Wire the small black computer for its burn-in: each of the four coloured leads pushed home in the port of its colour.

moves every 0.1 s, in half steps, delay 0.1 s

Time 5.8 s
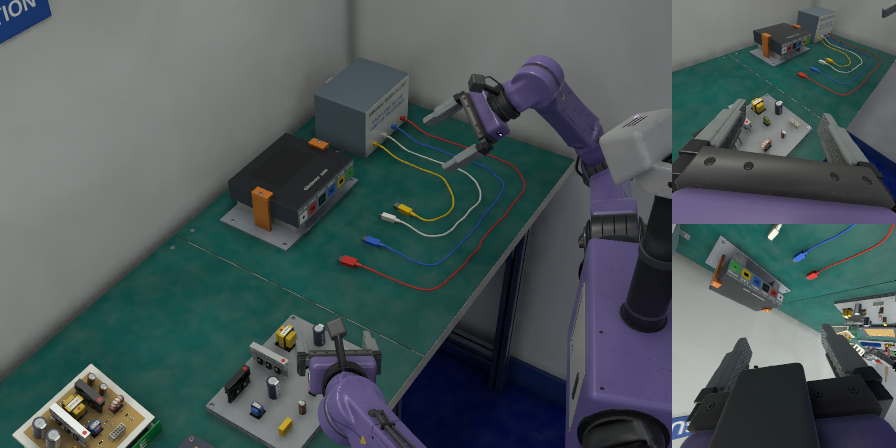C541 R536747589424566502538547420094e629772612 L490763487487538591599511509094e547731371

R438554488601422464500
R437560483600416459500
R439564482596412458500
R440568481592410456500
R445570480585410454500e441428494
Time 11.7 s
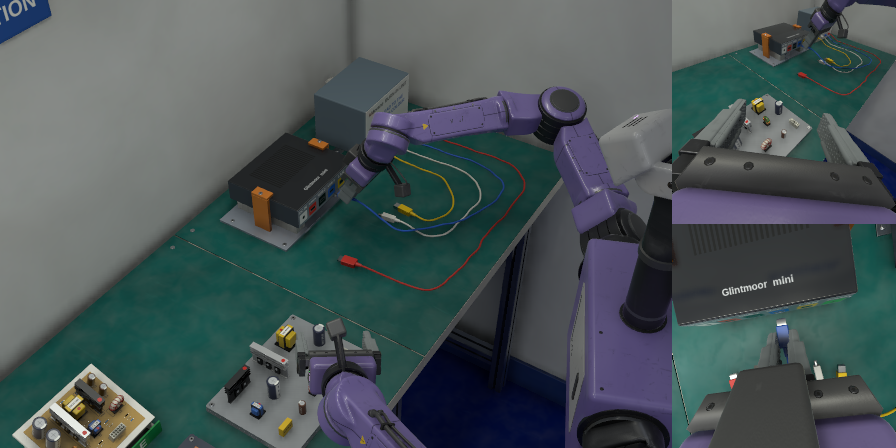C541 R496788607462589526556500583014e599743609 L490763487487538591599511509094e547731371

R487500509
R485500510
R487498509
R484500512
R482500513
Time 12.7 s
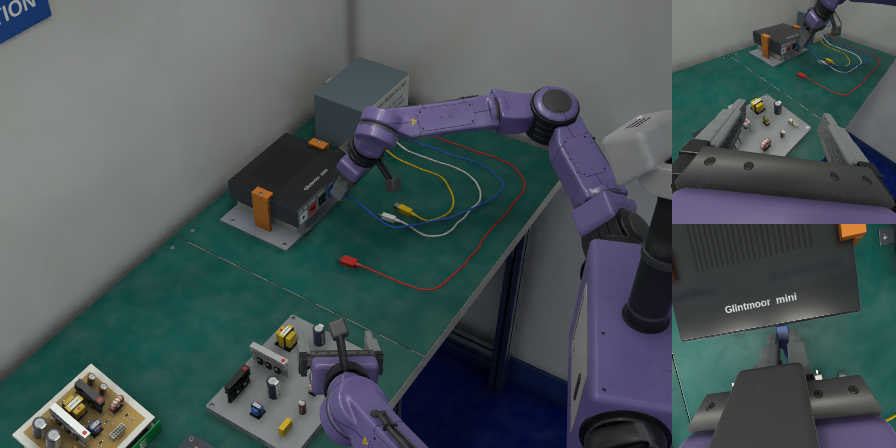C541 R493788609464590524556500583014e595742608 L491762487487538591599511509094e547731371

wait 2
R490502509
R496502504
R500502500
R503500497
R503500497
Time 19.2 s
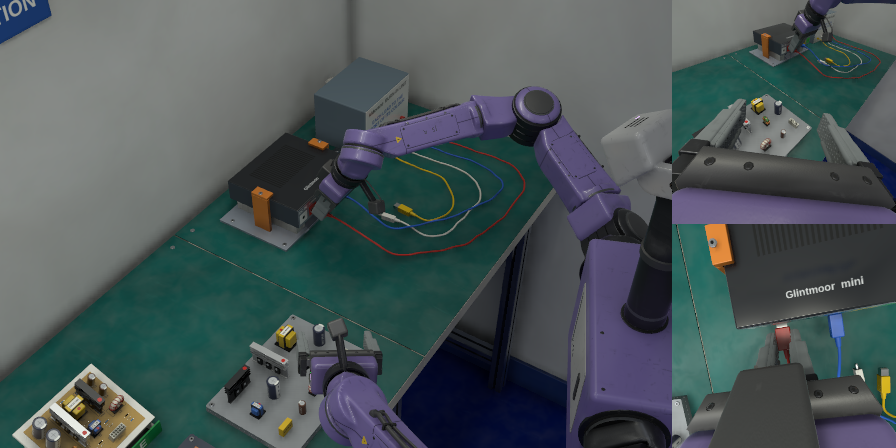C541 R483788594462589525557500582019e584739602 L490762487487538591599511509094e547731371

R481500514
hold
hold
hold
R491500508
R497500503
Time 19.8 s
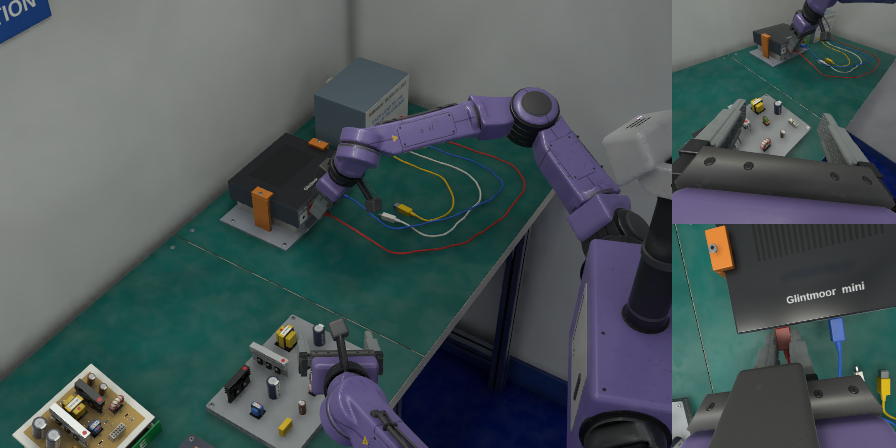C541 R482788595463589525557500582019e584739602 L490762487487538591599511509094e547731371

R500500500
R504500499
hold
R503498497
hold
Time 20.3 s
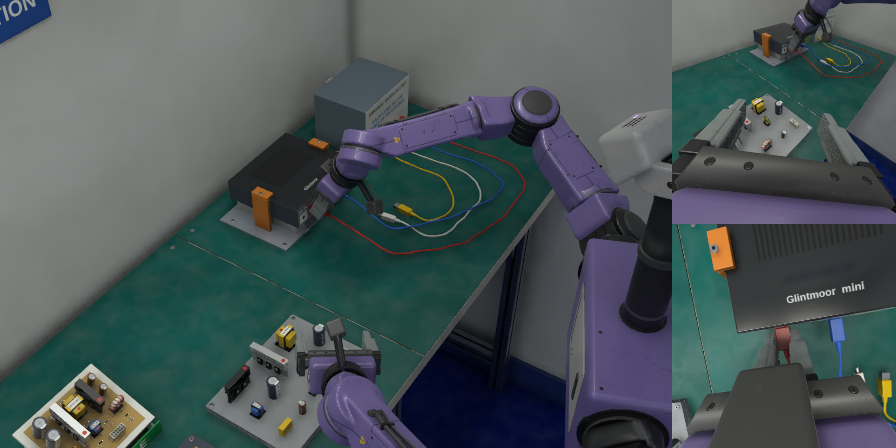C541 R483788595461588526556500583019e585739603 L490763487487539591599511509094e547731371

hold
R501498499500500500510
R501498499500500500506
R501490499
R506482498
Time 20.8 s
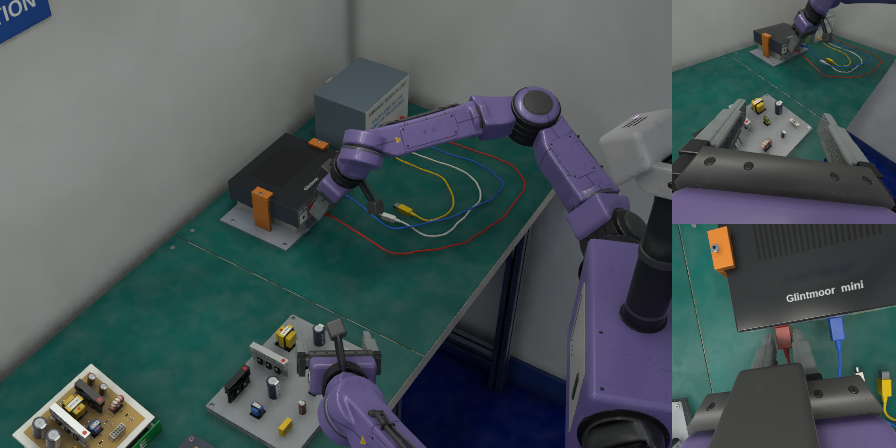C541 R483787595461588526557500582025e585739603 L490763487487538591599511509094e547731371

R523472496499502499500
R544470498499504499500
R573484510500506497500
R595502526500506500500
R608520538499506499500
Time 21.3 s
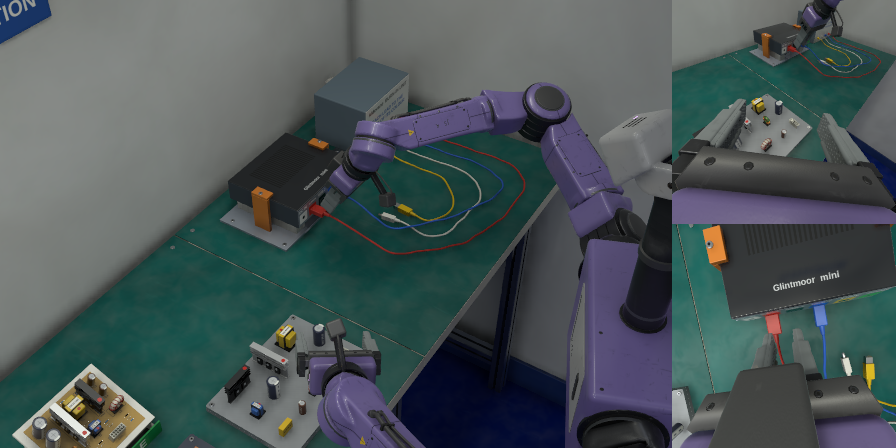C541 R495784597462588527559500581025e594739606 L490763487487538591599511509094e547731371

R612530542499506499500
R612532542500506497500
R611534541500506497500
R608536541500506497500
R602538540499506499500
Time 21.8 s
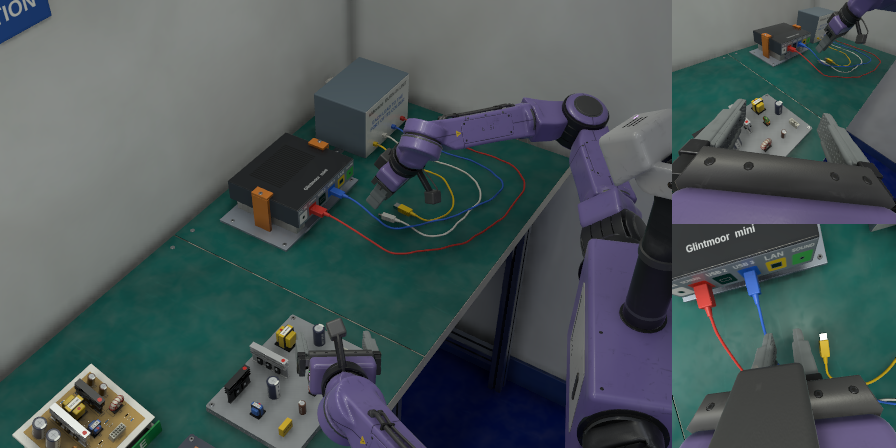C541 R519790605464589528562500578025e616754613 L490763487487538591599511509094e547731371

R583540533499508499500
R561540524
R535530512500506497500e527530497
hold
hold
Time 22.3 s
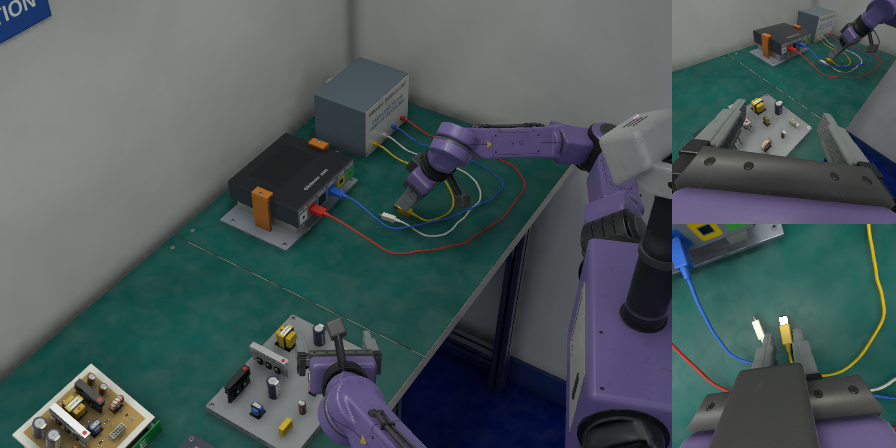C541 R529797609465589529565500576025e627767613 L490763487487538591599511509094e547731371

hold
hold
R497516503500498500503
R496530504
R496536504
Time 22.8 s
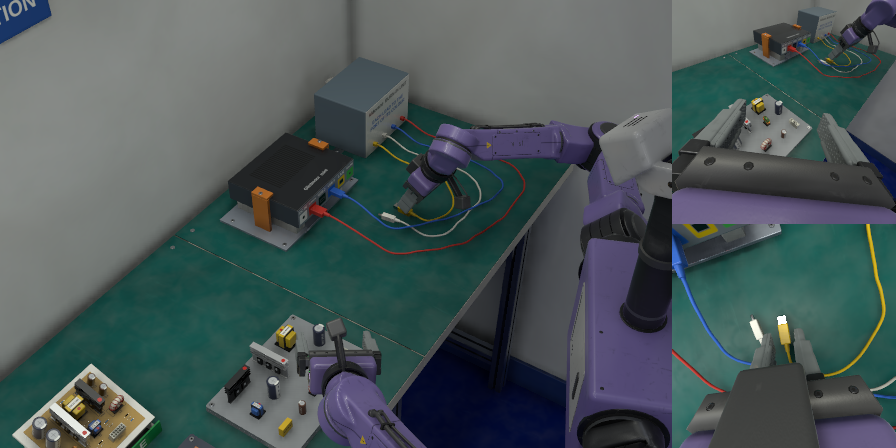C541 R528799610465589529564500576028e627767613 L490763487487538591599511509094e547731371

R496528504
hold
hold
hold
hold
R500500500500500500472
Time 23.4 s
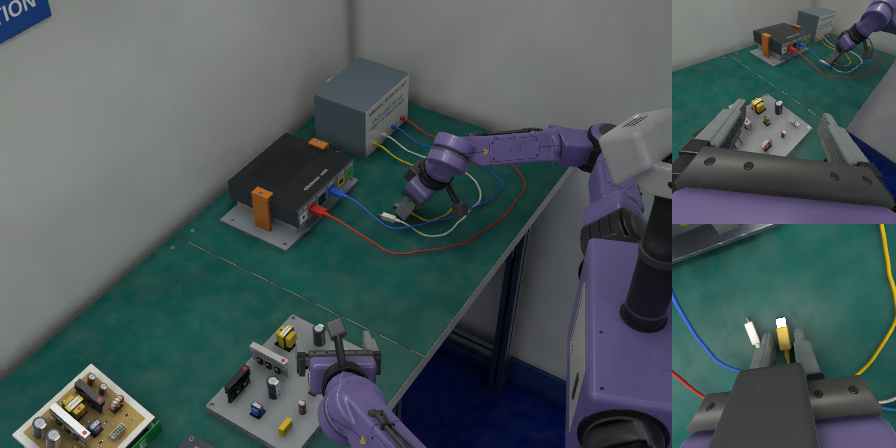C541 R528802610465589529564500576028e627767613 L490763487487538591599511509094e547731371

hold
hold
hold
R500496500
R500488500
R494474500500498500500
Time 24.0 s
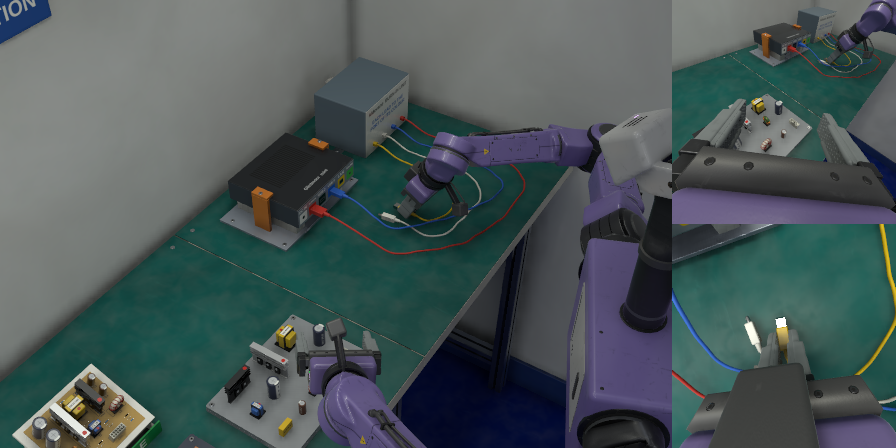C541 R528802610465589529564500576014e627767613 L490763487487538591599511509094e547731371

R482458500500494500500
R457448500500492500500
R430446503500490500500
R408452504500490500500
R396460506501488501500
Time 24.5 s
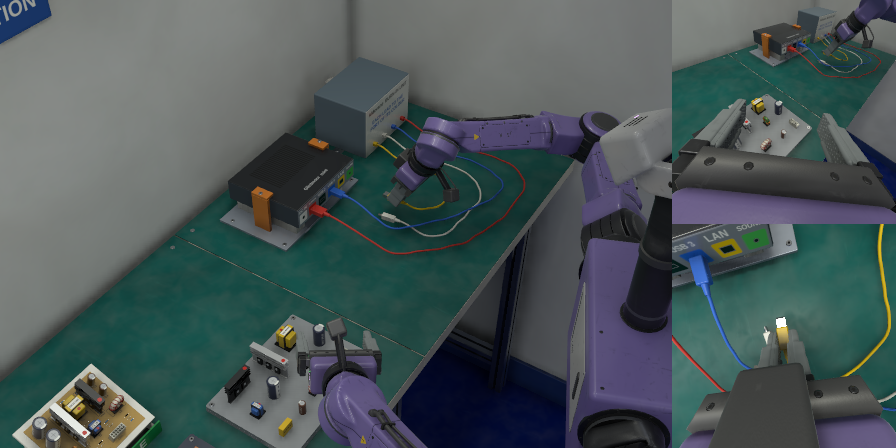C541 R518792610464589527560500580014e618757614 L490763487487538591599511509094e547731371

R402472510501490501500
R421484514
R445492514
hold
R488498505
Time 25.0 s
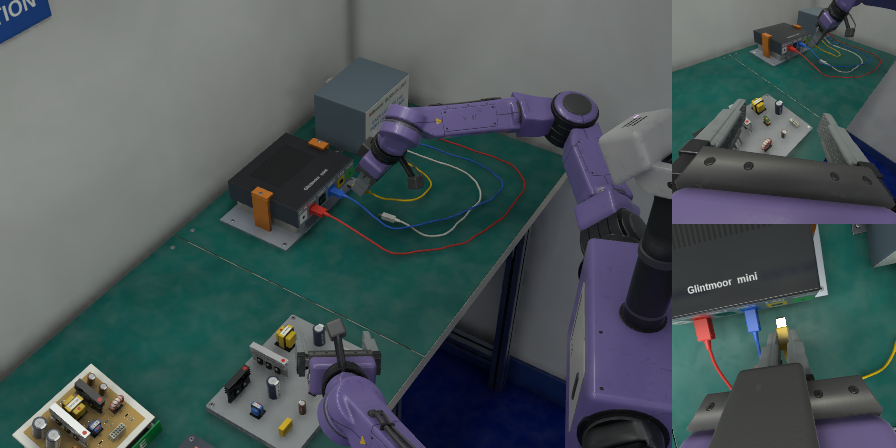C541 R502788613463589526557500582014e605747611 L490763487487539591599511509094e547731371

hold
hold
hold
R497500503
R493500507
R488500508
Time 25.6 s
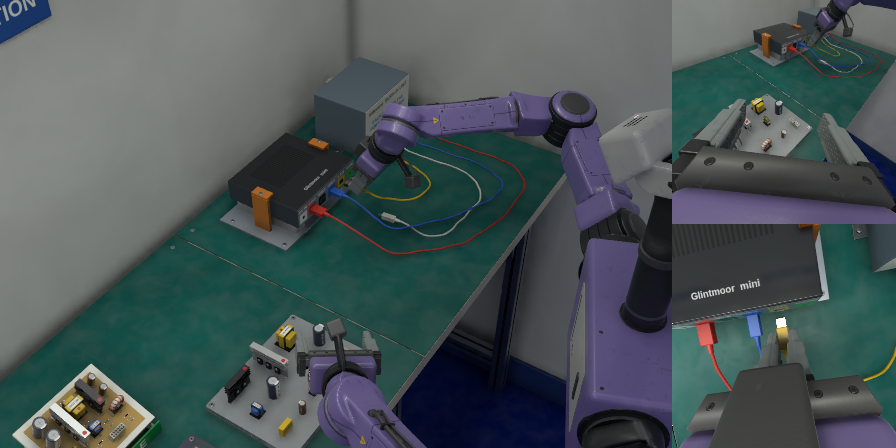C541 R502788613463589526557500582014e605747611 L490763487487538591599511509094e547731371

R485500510
R485500510
R485500510
R487500509
R485500510
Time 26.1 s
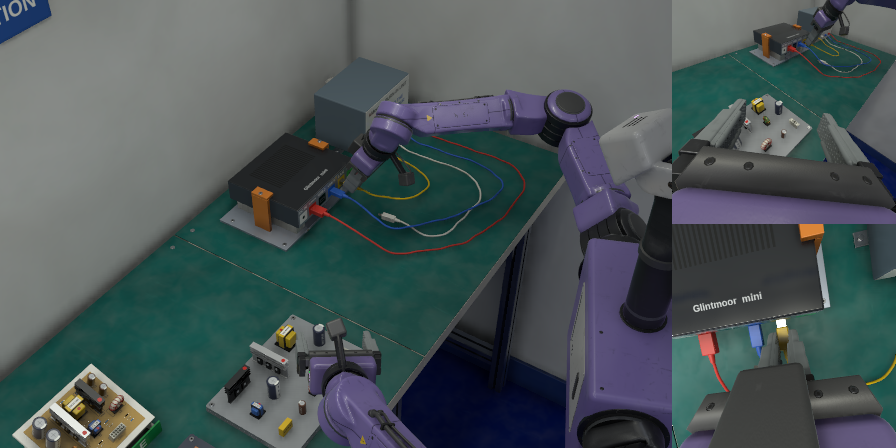C541 R499788615463589526557500582014e602746611 L490762487487538591599511509094e547731371

R484500512
R482500513
R479500516
R478500517
R479500516
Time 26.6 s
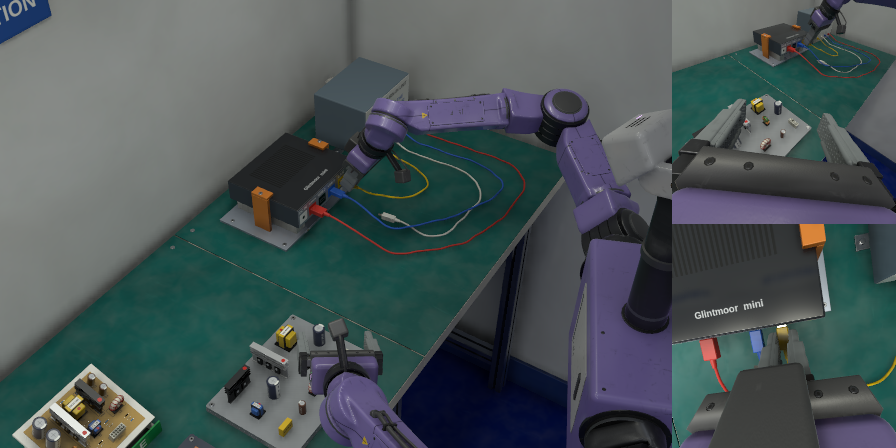C541 R497788616464590525557500582014e600745610 L490762487487538591599511509094e547731371

hold
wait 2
R481500514
hold
R488500511
R496500504
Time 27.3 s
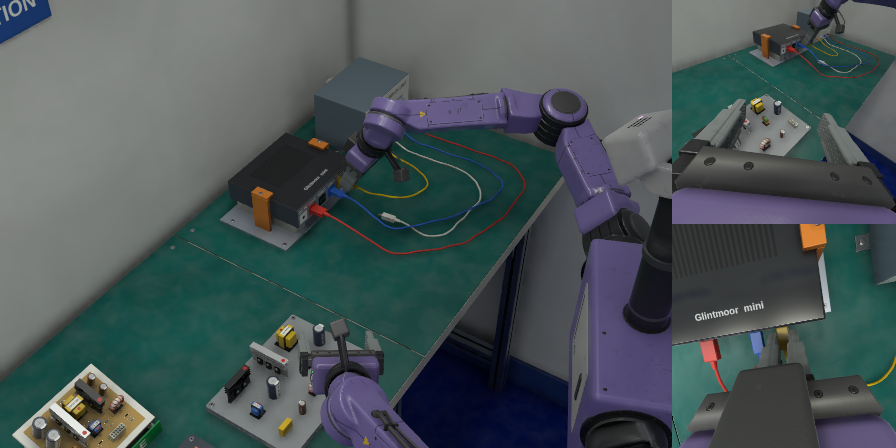C541 R497788616464590525557500582014e599745610 L490762487487538591599511509094e547731371

R500500500
R503500497
R503500497
hold
hold
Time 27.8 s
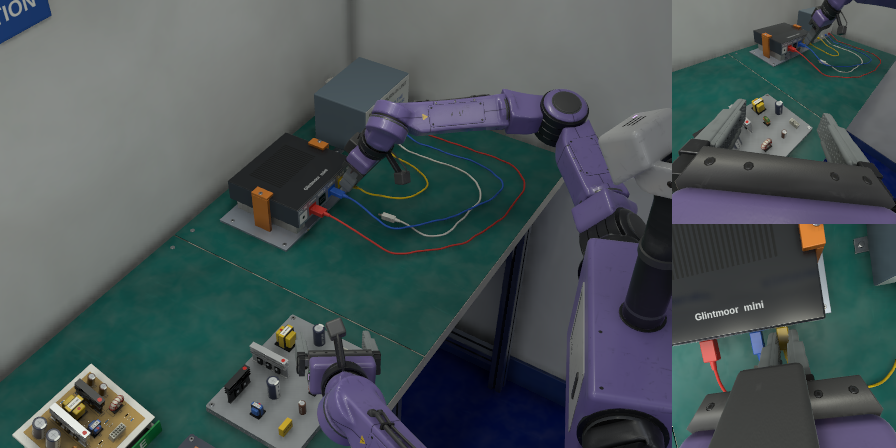C541 R497788616463589526557500582014e601745610 L490763487487539591599511509094e547731371

R500500497499498499510
R501498499499498499506
R501490499
R507482496
R519472486499498501500
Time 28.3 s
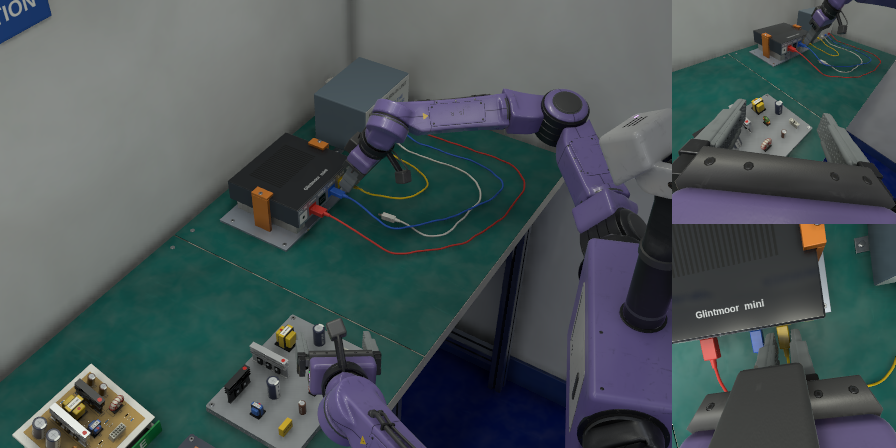C541 R498787616463589526556500583020e601745610 L490763487487539591599511509094e547731371

R537470475500496500500
R559486458500494500500
R577506448500492500500
R586528440500492500500
R584536441500492500500
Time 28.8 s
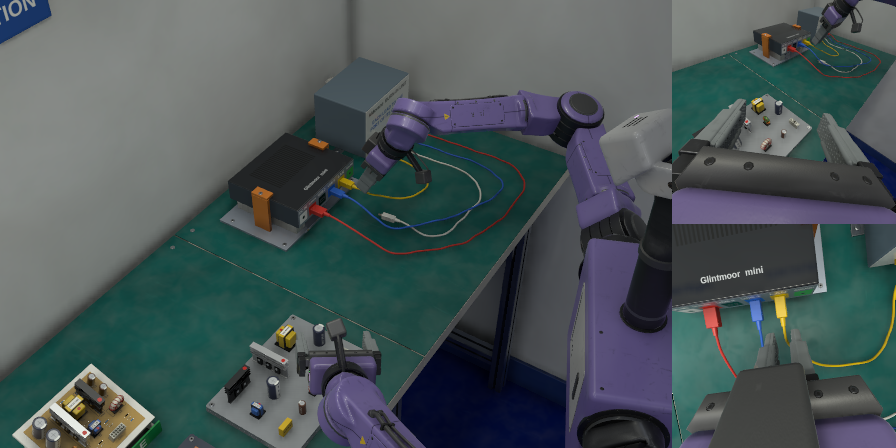C541 R510785608461589524553500585020e612750613 L490763487487538591599511509094e547731371

R571538450500494500500
R552534462499494499500
R531524478
hold
hold
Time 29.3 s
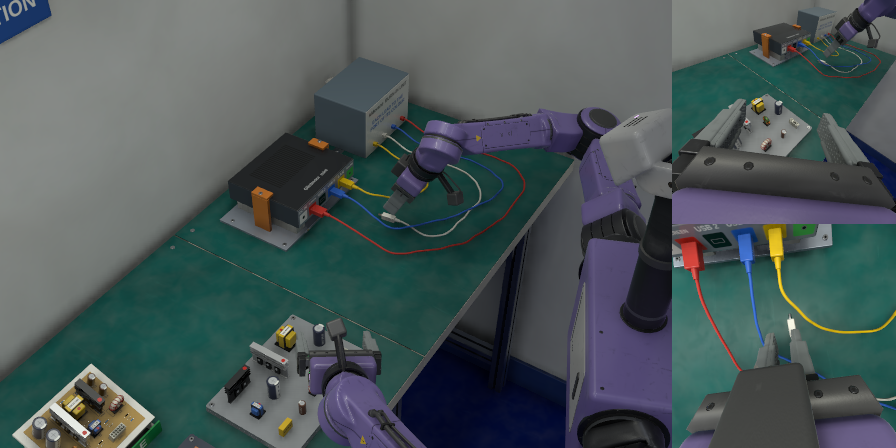C541 R520791600460589522549500587020e620759614 L490763487487538591599511509094e547731371

hold
hold
R502516511500500500504
R501532523
R497548527
R492552521
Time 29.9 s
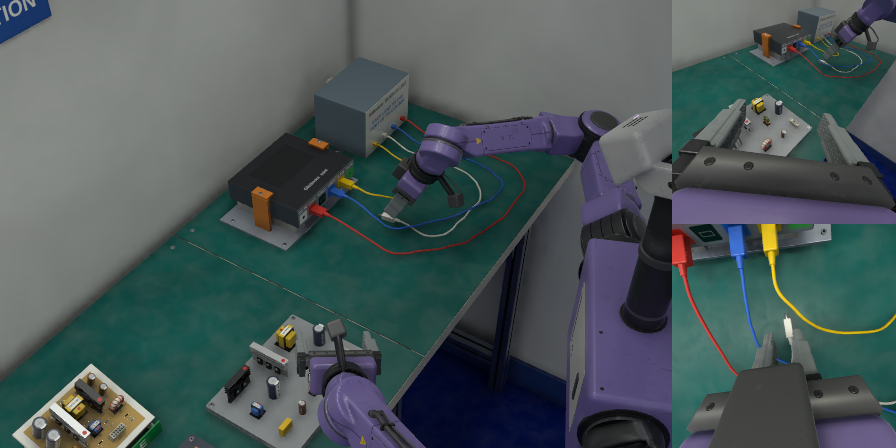C541 R520797604461589522549500587024e622761614 L490763487487539591599511509094e547731371

R491544511
R493532504
hold
hold
hold
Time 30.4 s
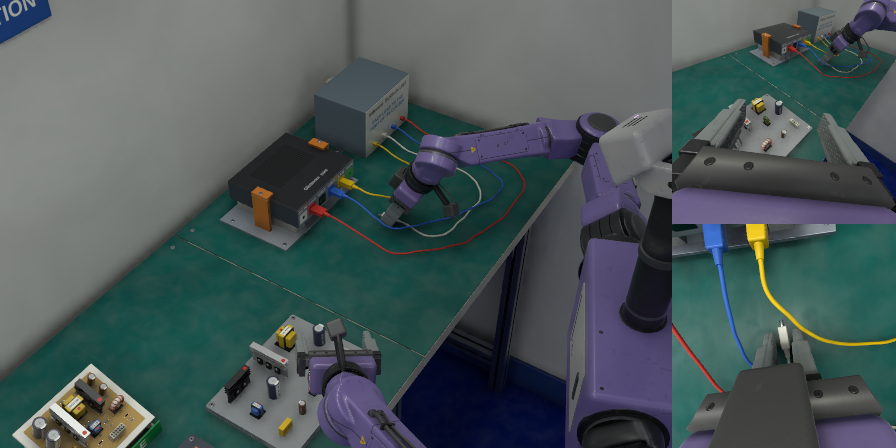C541 R519802605461589522549500587024e621761614 L490763487487538591599511509094e547731371

hold
R500500500500498500476
hold
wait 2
R500496500
R500488500
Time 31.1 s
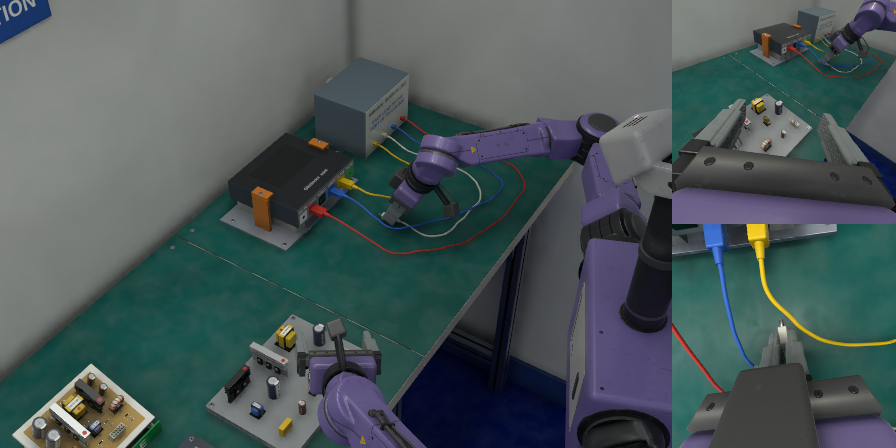C541 R519802605460589522549500587010e622762614 L490763487487538591599511509094e547731371

R504470496500502500500
R513448488500504500500
R507424478500506500500
R488402471
R453410462501506499500
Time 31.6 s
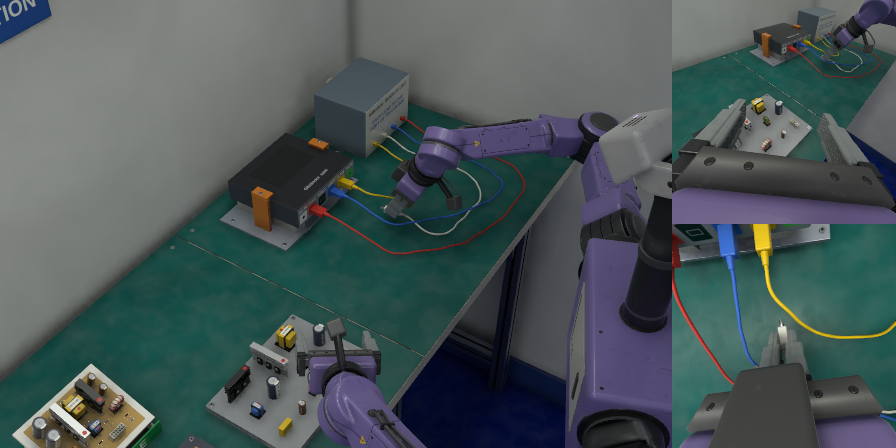C541 R520791602461589523551500586010e620758614 L490762487487538591599511509094e547731371

R417438451500506500500
R390472442500506500500
R378492437500506500500
R375502437
R376506439500504503500
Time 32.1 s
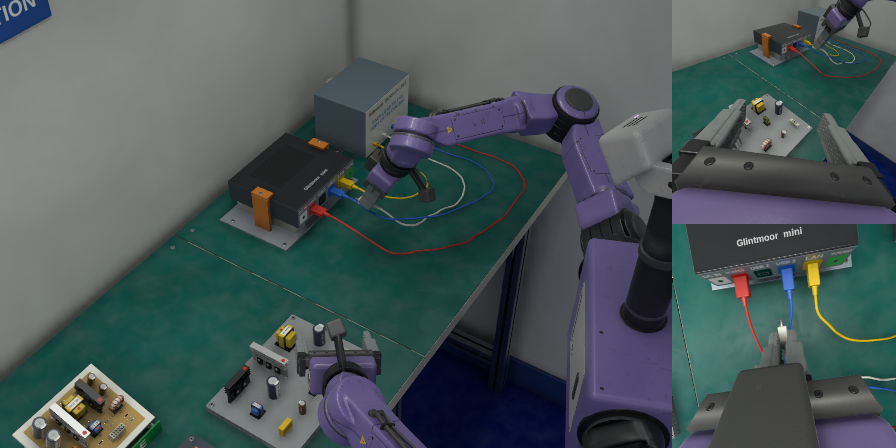C541 R501783592463590525555499584010e597739607 L490763487487539591599511509094e547731371

R392516454500504503500
R418530477
R452536497
R478526506
R494512505
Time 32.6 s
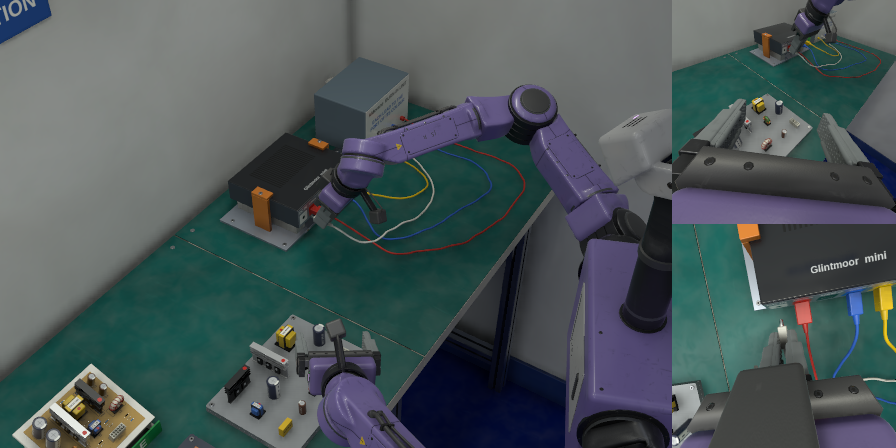C541 R483788585463589526556500583010e582737600 L490763487487539591599511509094e547731371

hold
hold
hold
R494502505
R490502509
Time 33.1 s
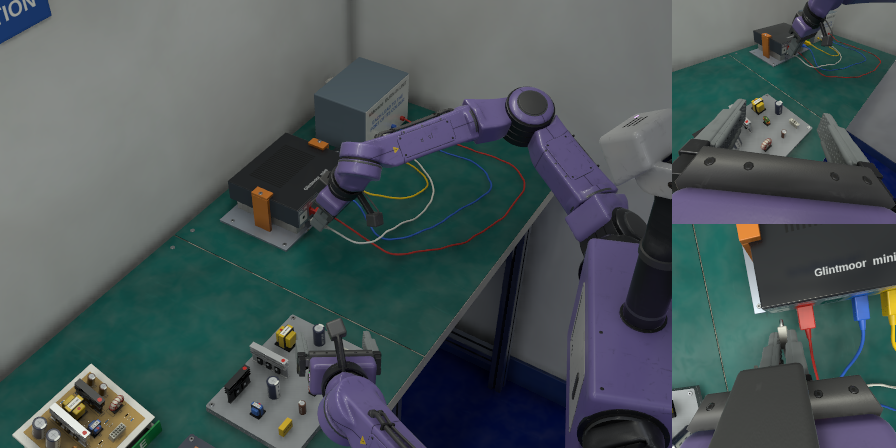C541 R482788585463589526556500583010e582737600 L490763487487538591599511509094e547731371

R485502510
R485500510
R485500510
R485498510
R484498512
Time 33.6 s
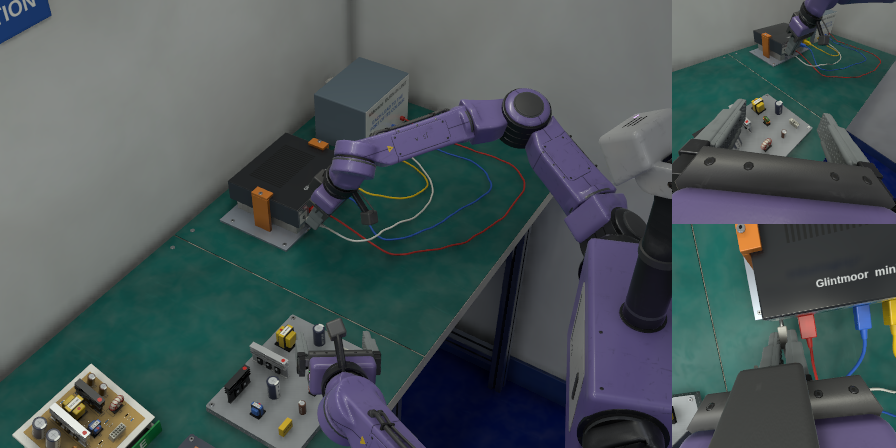C541 R480788587463589525556500583010e580738599 L490763487487538591599511509094e547731371

R481500514
R476500516
R473500518
hold
R481502514502500506500
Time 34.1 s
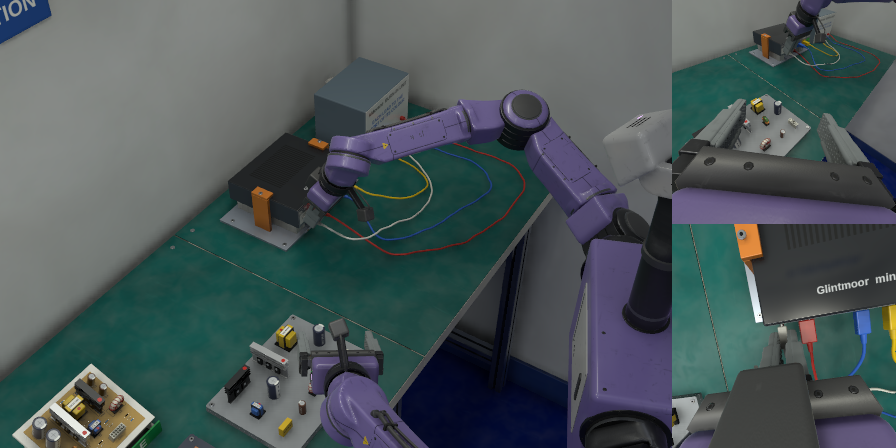C541 R478788588465590524557500582011e578738598 L490762487487538591599511509094e547731371

hold
hold
R479502516
hold
R485502510
R494502505
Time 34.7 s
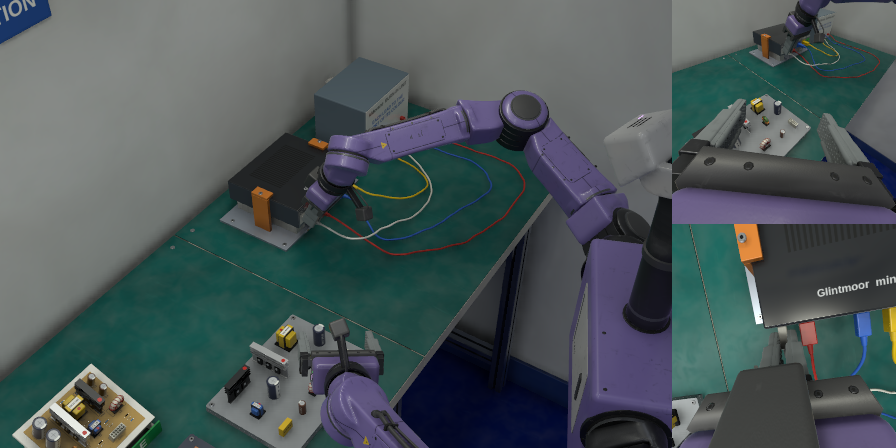C541 R478788588465590524557500582010e577738598 L491762487487538592599511509094e547731371

R499502501
R501500499
R503500497
hold
hold
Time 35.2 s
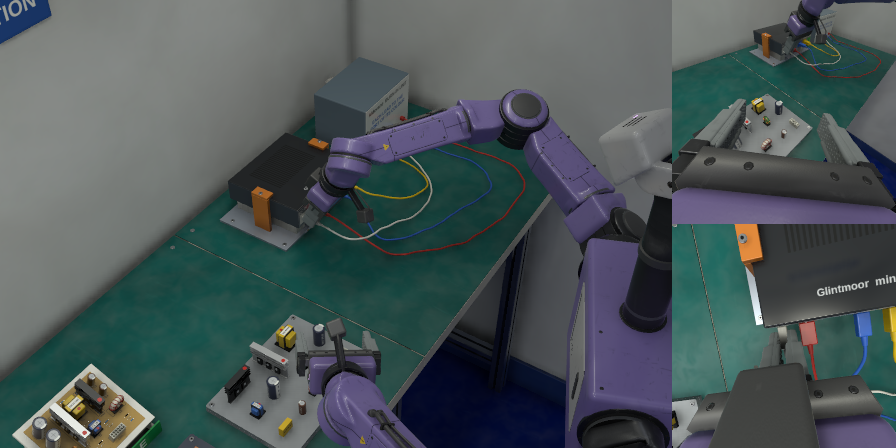C541 R478788588463589526557500582010e579738599 L490763487487539591599511509094e547731371

hold
R501500499500500500510
R500498500500500500506
R501490499
R504482496
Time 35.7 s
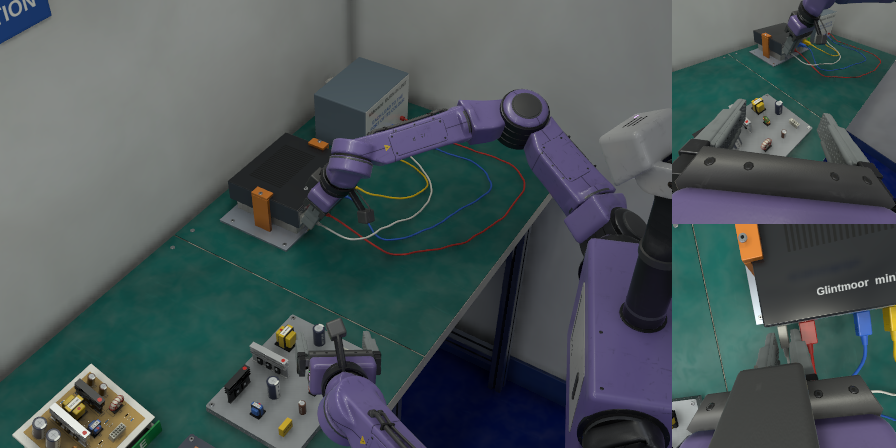C541 R479787588462589526557500582016e579738599 L490763487487538591599511509094e547731371

R513468491
R518460487
R518466490
R510480494
hold
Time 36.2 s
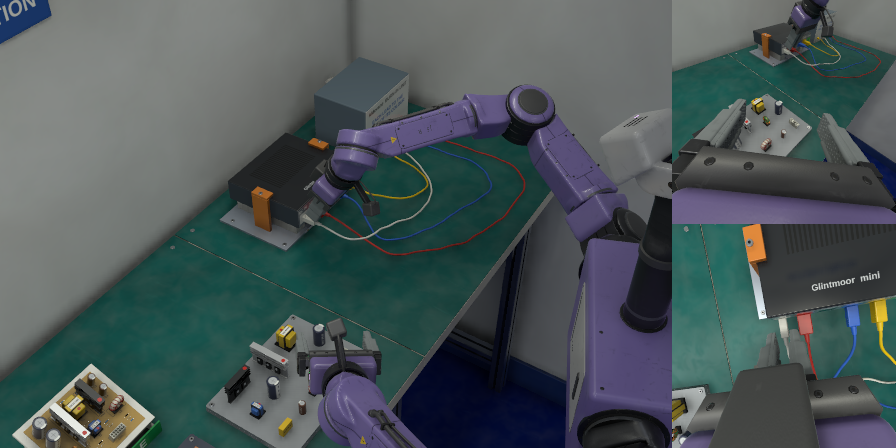C541 R481781586462589526557500582016e581735599 L490763487487538591599511509094e547731371

hold
hold
R518484487500500500540
R540466473500500500540
R562444458500500500536
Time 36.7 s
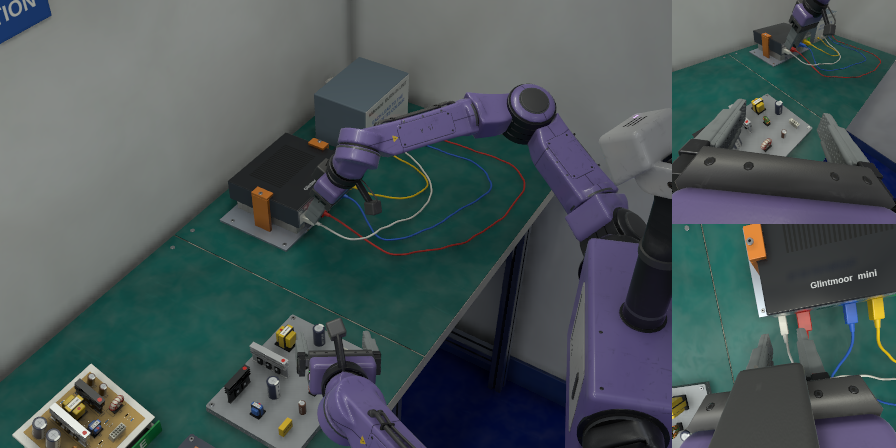C541 R484779584462589526557500582056e583734600 L490763487487539591599511509094e547731371

R571436453
R567440454
R555452462
R534470478
hold
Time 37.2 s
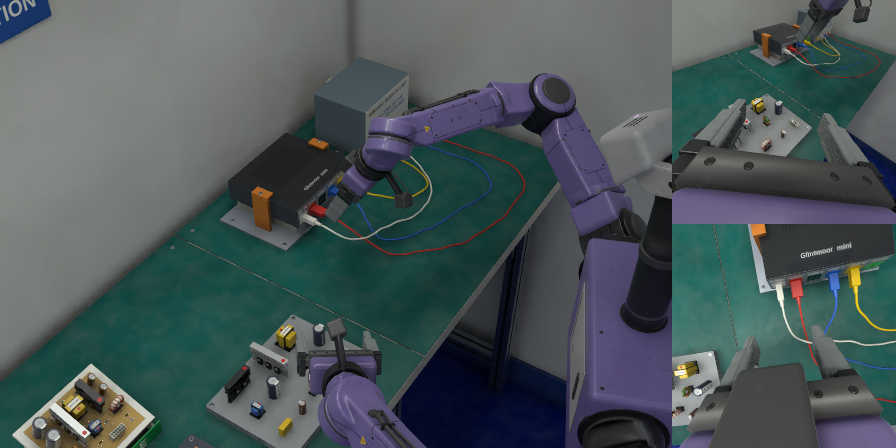C541 R496768576462589526557500582070e590730601 L490763487487538591599511509094e547731371

R506496498
hold
hold
hold
hold
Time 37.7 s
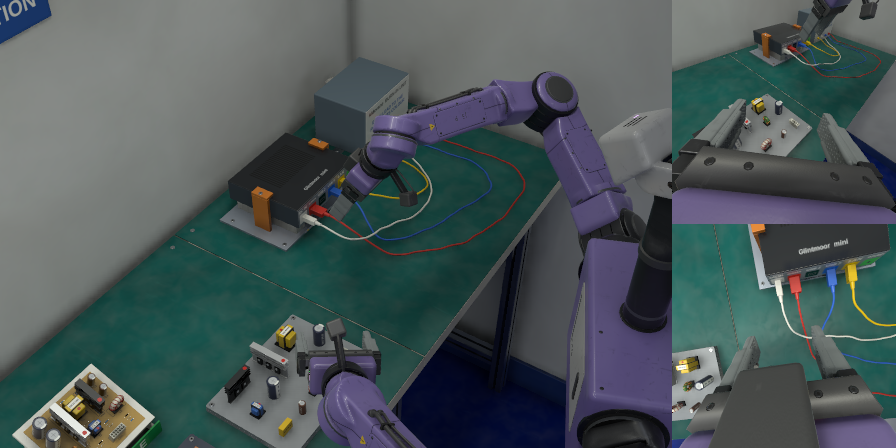C541 R497768576462589526557500582070e591730601 L490763487487538591599511509094e547731371

hold
hold
hold
hold
hold
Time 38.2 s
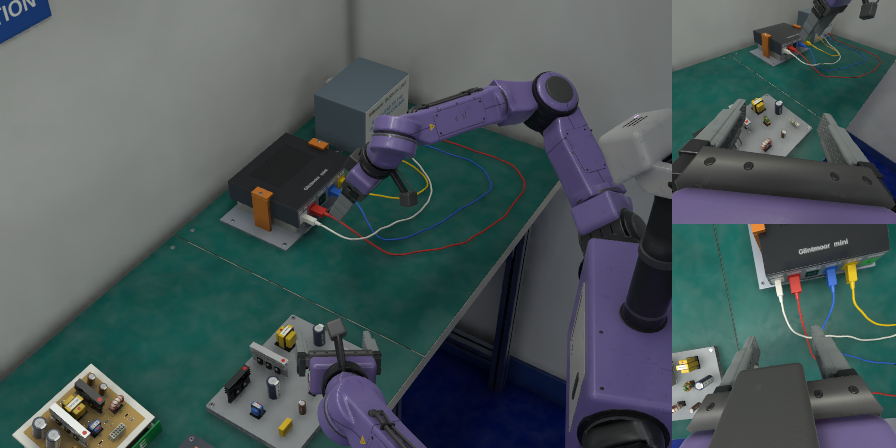C541 R497768576463589526557500582070e591730601 L490763487487538591599511509094e547731371

done
